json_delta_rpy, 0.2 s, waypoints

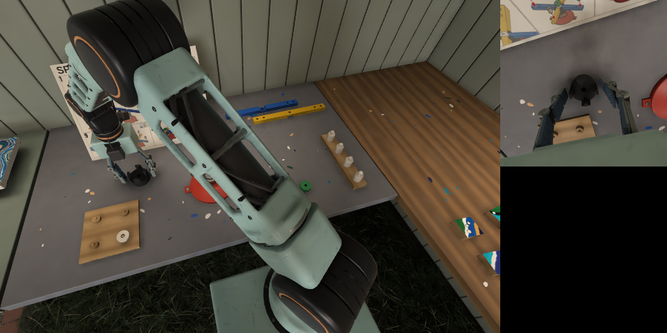R 498 336 30, 0 0 -100, 0 -100 0, 78. Base. Camera -9 115 647, 57 -16 -81, -28 -96 0

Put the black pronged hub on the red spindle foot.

{"arm": {"position": {"x": 0.2, "y": -0.3, "z": -3.3}, "rotation": {"roll": 0.1, "pitch": -0.1, "yaw": 0.0}}}
